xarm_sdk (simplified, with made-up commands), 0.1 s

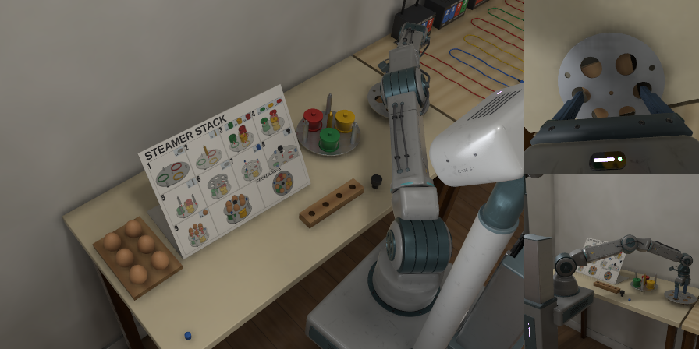R 467 -575 42, 0 -1 -100, 96 -27 0, 105. Base. Camera -161 700 1187, 46 -48 -75, -72 -70 0
arm.set_servo_cartesian([467.4, -574.9, 41.9, 180.0, 0.6, 74.5])
arm.set_gripper_position(809)
base.move(0.0, 0.0, 0.0)

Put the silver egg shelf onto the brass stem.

arm.set_servo_cartesian([468.2, -574.3, 34.7, 179.9, 0.6, 74.5])
